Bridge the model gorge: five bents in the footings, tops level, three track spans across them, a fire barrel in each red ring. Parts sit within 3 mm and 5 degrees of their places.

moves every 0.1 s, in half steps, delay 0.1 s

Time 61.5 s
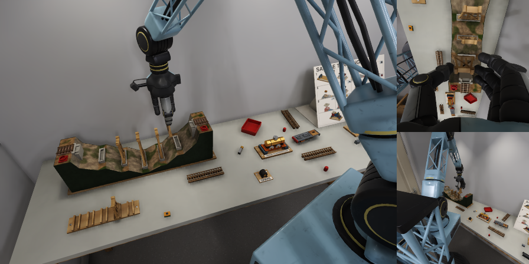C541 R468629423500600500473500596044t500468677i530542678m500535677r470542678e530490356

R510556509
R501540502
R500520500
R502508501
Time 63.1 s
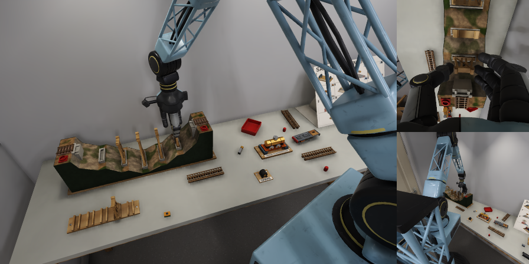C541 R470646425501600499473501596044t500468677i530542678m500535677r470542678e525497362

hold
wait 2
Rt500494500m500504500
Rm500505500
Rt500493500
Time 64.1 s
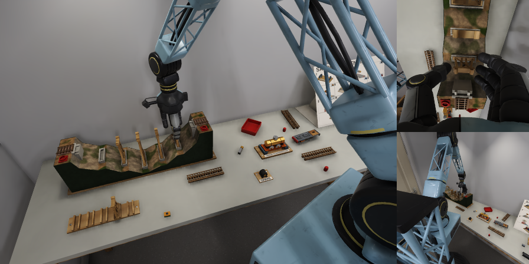C541 R470646425501600499473501596059t500460677i530542678m500542677r470542678e525497362

Rt500496499
hold
hold
hold
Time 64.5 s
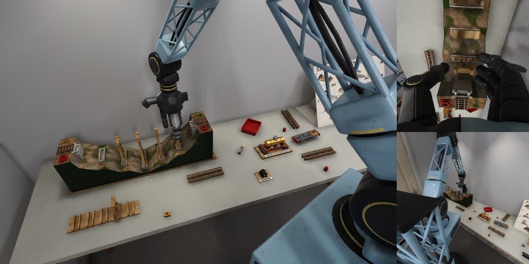C541 R470646425501600499473501596063t500455676i530542678m500542678r470542678e525497362

hold
hold
hold
R500480500
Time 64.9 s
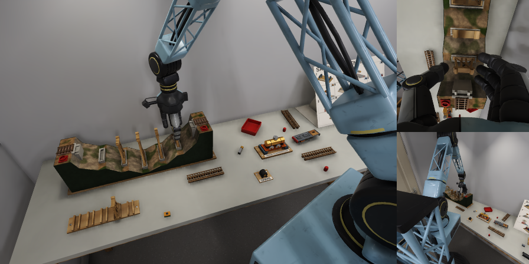C541 R470646425501600499473501596064t500455676i530542678m500542678r470542678e525497362

R499462498t500501500
R491446487
R482446471
R461452448
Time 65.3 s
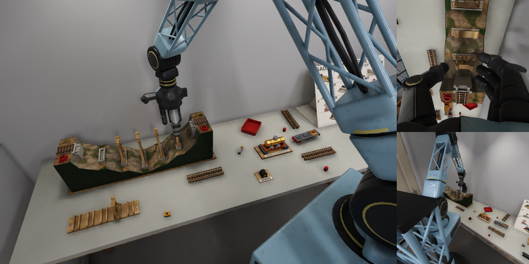C541 R469638424500600499474501596063t500455676i530542678m500542678r470542678e527493357

R447464427
R435482413
R432496408
R430510407500500500500
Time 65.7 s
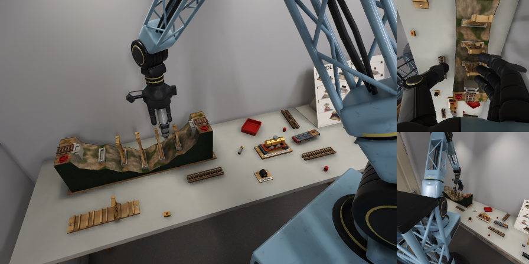C541 R458632409500600499473501596063t500455676i530542678m500542678r470542678e524490348

R432516408
R432524408
R434530409
R433538411
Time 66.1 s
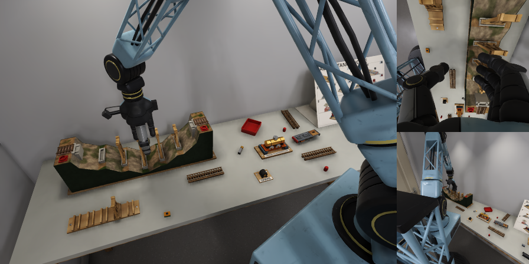C541 R444636390500600500474501596063t500455676i530542678m500542678r470542678e516492341

R435542411
R436548416501500502500
R439554419
R444560424
